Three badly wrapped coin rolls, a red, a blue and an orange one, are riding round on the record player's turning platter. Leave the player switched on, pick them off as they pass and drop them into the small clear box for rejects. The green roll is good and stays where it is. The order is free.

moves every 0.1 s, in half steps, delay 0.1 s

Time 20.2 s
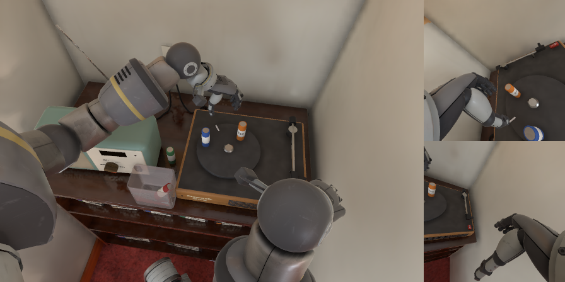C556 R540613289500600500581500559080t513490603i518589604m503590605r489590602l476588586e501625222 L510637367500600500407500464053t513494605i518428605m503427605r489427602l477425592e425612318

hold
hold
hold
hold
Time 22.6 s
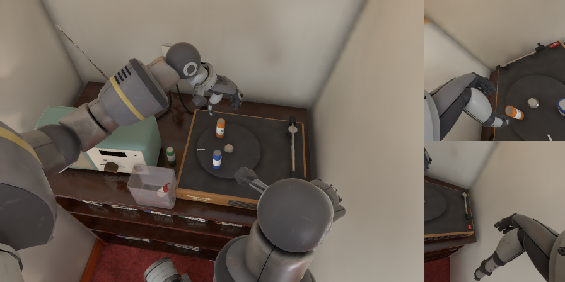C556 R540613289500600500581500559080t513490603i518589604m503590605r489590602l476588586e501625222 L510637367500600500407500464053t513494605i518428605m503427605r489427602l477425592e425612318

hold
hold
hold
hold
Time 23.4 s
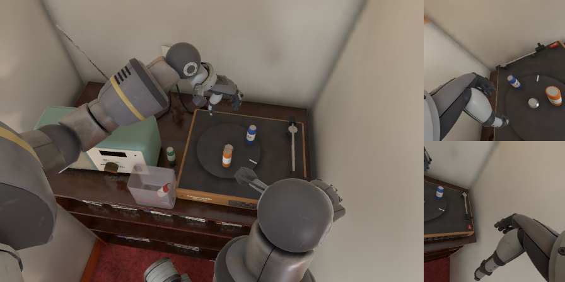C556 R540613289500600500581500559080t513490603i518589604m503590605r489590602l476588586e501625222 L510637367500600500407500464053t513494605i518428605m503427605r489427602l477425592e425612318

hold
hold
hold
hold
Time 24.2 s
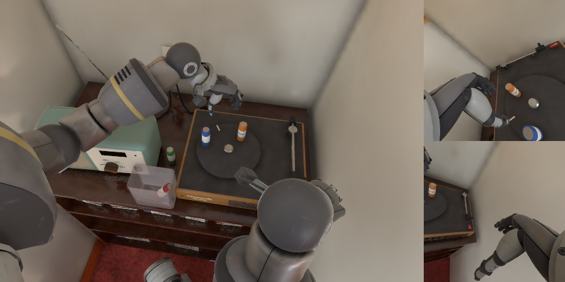C556 R540613289500600500581500559080t513490603i518589604m503590605r489590602l476588586e501625222 L510637367500600500407500464053t513494605i518428605m503427605r489427602l477425592e425612318

L526504497502502498500
L555508487501502496500
L568512447e545526476
L558516404
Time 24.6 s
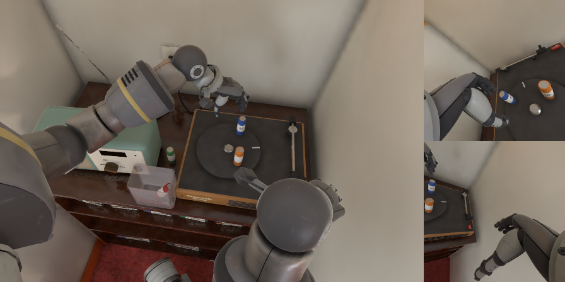C556 R540613289500600500581500559080t513490603i518589604m503590605r489590602l476588586e501625222 L518639364501600500406501465053t513494605i518428605m503427605r489427602l477425592e432615316

L513522367500500502500
L459530364499500504500t500499500i500501500m500502500r500502500l500501500
L402544430497500508500t500496500i500505500m500505500r500505500l500505500
L373554512497500508500t500492500i500508500m500508500r500509500l500508500
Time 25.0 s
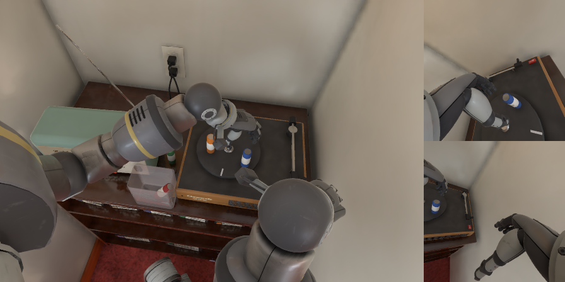C556 R540613289500600500581500559080t513490603i518589604m503590605r489590602l476588586e501625222 L516645338499600500406499465053t513493605i518428605m503428605r490428602l477426592e420620304

L390554587497500504500t500489500i500510500m500510500r500510500l500510500e423466510
L436546631t500489500i500511500m500511500r500511500l500510500e481470539
L504526643502500498500t500490500i500511500m500512500r500511500l500510500e546482561
L565506629503500494500t500490500i500512500m500512500r500511500l500511500e597492564
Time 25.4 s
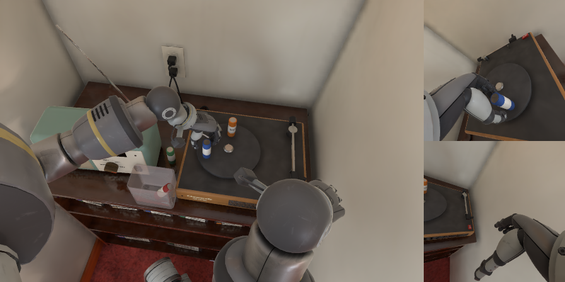C556 R540613289500600500581500559080t513490603i518589604m503590605r489590602l476588586e501625222 L497655358496600498406496465029t513482605i518440606m503440605r489440602l477439592e415614311

L617500578505500489500t500489500i500506500m500505500r500505500l500505500
L643498518505500489500t500500499i500506500m500505500r500505500l500505500
L634498447503500494500t501496498i500504498m500500499r500505500l500506500
L603498394503500496500t502490497i499509497m500502499r500505500
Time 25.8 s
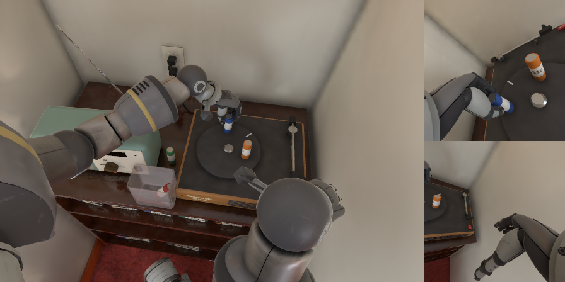C556 R540613289500600500581500559080t513490603i518589604m503590605r489590602l476588586e501625222 L523656371503600501406503465017t512477605i518446606m503449605r489449602l477447592e439616316

L541486362502500500500t503482494i499510496m500503498
L478472356499500504500t503482495
L413450390497500508500t502482494i500512496m500504499r500502500l500501500e410514455
L371432440495500511500t502484495i500513496
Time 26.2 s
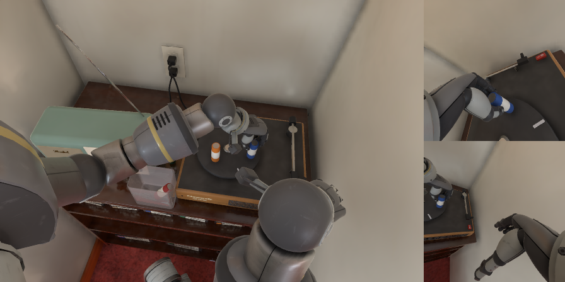C556 R540613289500600500581500559080t513490603i518589604m503590605r489590602l476588586e501625223 L527652342502600501406502465014t513475604i517446606m503450604r489453602l477452592e430622304

L360420510495500509500
L368422559497500506500i499514496
L394444556
L416472523500502500500e434474486
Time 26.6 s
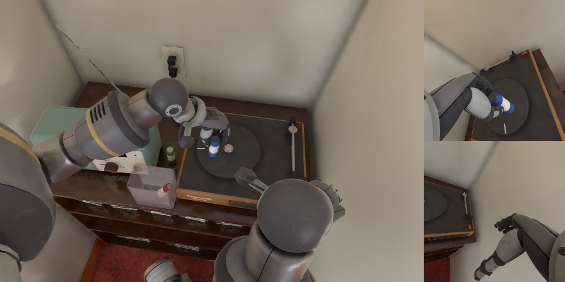C556 R540613289500600500581500559080t513490603i518589604m503590605r489590602l476588586e501625222 L497636345496600499407496464013t512475604i518447606m503451605r489455602l477452592e407612308

L417490478501502496500
L408500443501500494500
L408512423503500494500
L417522420503500496500
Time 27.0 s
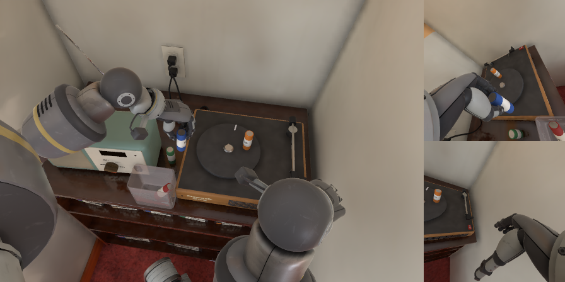C556 R540613289500600500581500559080t513490603i518589604m503590605r489590602l476588586e501625222 L478634338500600500406500465013t512475604i518447606m503451605r489455602l477452592e389609289

L437528435501500496500
L456526457
L477516481500500500500
L493506495
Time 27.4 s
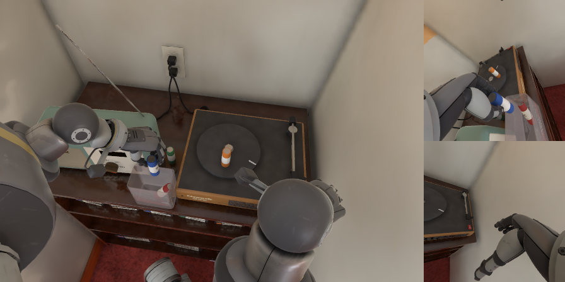C556 R540613289500600500581500559080t513490603i518589604m503590605r489590602l476588586e501625222 L466640326503600501406503465013t512475604i518447606m503451605r489455602l477452592e380605272

hold
hold
hold
hold
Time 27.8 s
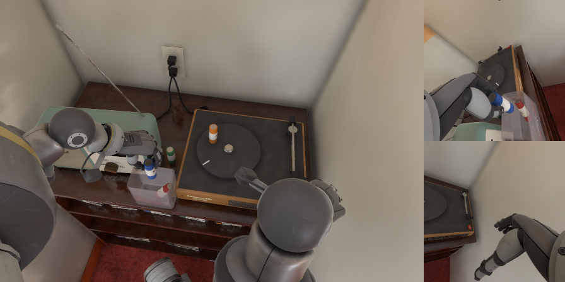C556 R540613289500600500581500559080t513490603i518589604m503590605r489590602l476588586e501625222 L466640326503600501406503465013t512475604i518447606m503451605r489455602l477452592e380605272

hold
L500502500500500502500
L502520498502498512500
L502540498503498524500e521522509
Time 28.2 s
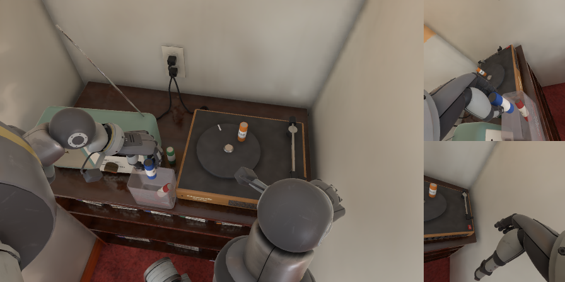C556 R540613289500600500581500559080t513490603i518589604m503590605r489590602l476588586e501625222 L465641326501600501406501465013t512475604i518447606m503451605r489455602l477452592e381606273

L498544500504500532500
L492538501504500534500t504484495i498514495
L490528501504500534500
L492518501506500531500t502488497i499511497
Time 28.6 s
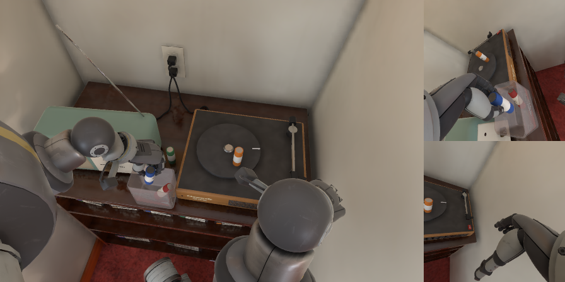C556 R540613289500600500581500559080t513490603i518589604m503590605r489590602l476588586e501625222 L464650326477597504409480464013t513475604i517447606m503451605r489455602l477452592e386610278

L496508501505500520500t500496499i501504499m500501500
L498500500501500506500t498500500i501500500m500499500
Lt498500500i501500500r500499500l500499500
Lt499500500i500499500m500498500r500498500l500498500
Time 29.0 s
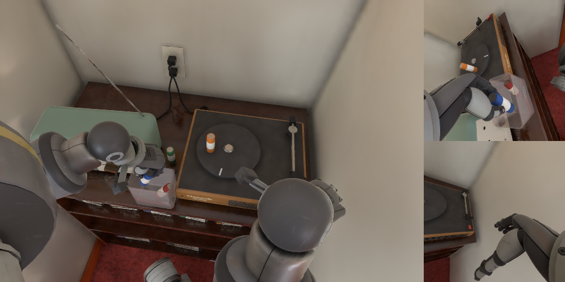C556 R540613289500600500581500559080t513490603i518589604m503590605r489590602l476588586e501625222 L462652326466594506412470463016t513476605i518445607m503451605r489455602l477452592e387611281

Lt500501499m500498500
Lt500503499i500497499m500495500r500495500l500495500
Lt500506500i500494499m500492500r500492500l500491500
Lt500509500i500492499m500489500r500488500l500487500
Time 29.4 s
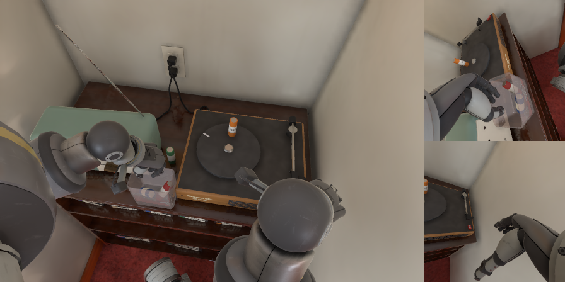C556 R540613289500600500581500559080t513490603i518589604m503590605r489590602l476588586e501625222 L462652326466594506412471464020t513478604i518444606m503447605r489451602l477449592e387611281

Lm500491501l500491500
Lt500504501r500490500l500492499
Lt500501500
L502496500m500499500
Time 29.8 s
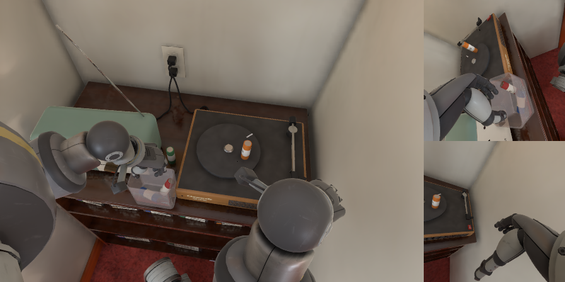C556 R540613289500600500581500559080t513490603i518589604m503590605r489590602l476588586e501625222 L462652326466594506412471464036t512485605i518437605m503437606r489438602l477436592e387611281

L507474505499500496500t500503500i499496500m500496500r500495500l500495500
L514452512499500492500t500507500i499493500m500493500r500493500l500492500
L532444530498500488500t500509500i500492500m500491500r500492500l501494501
L555446549496500486500t500506500
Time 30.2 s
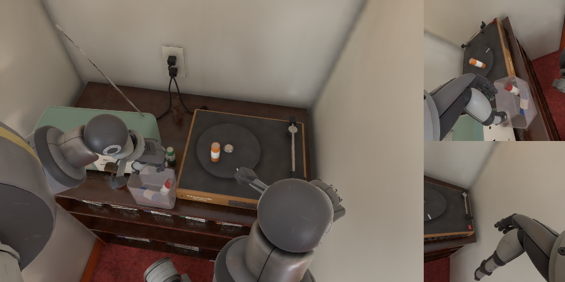C556 R540613289500600500581500559080t513490603i518589604m503590605r489590602l476588586e501625222 L465645328470595506411474464045t512489604i517432605m503432606r489431602l477429592e389611286

L568458562496500484500i500497500
L573474565498500484500l499498500
L575484567498500486500e570516558
L577492569498500486500
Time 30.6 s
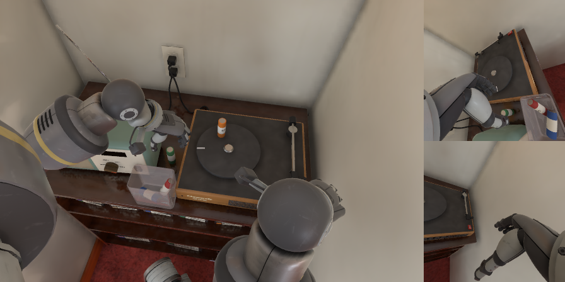C556 R540613289500600500581500559080t513490603i518589604m503590605r489590602l476588586e501625222 L480637341481598504408483464054t512494604i518428605m503427606r489427602l477426592e403614301

L577498569498500484500
L575502567498500484500
L575502567498500484500
L575504565498500484500
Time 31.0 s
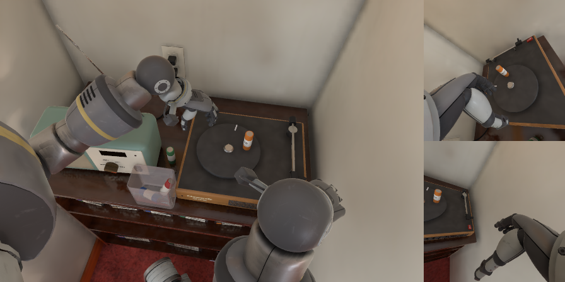C556 R540613289500600500581500559080t513490603i518589604m503590605r489590602l476588586e501625222 L498636357492600501407493464054t512494604i518427605m503427606r489427602l477425592e419615311

L561506553498500488500
L543504537499500492500
L521500520499500494500
L505500505
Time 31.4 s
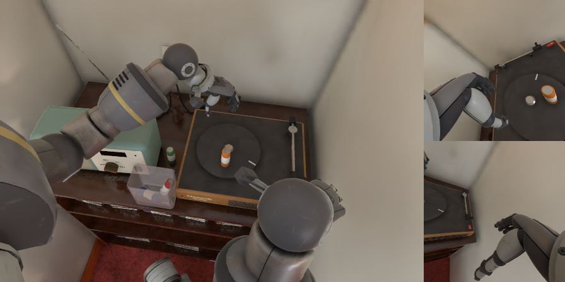C556 R540613289500600500581500559080t513490603i518589604m503590605r489590602l476588586e501625222 L510637367500600500406500465054t512494604i518427605m503427606r489427602l477425592e428614316

hold
hold
hold
hold
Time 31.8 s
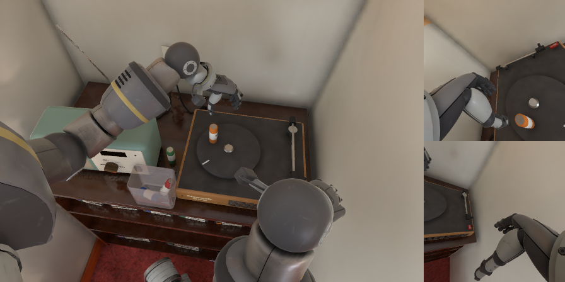C556 R540613289500600500581500559080t513490603i518589604m503590605r489590602l476588586e501625222 L510637367500600500406500465054t512494604i518427605m503427606r489427602l477425592e428615316

hold
hold
hold
hold
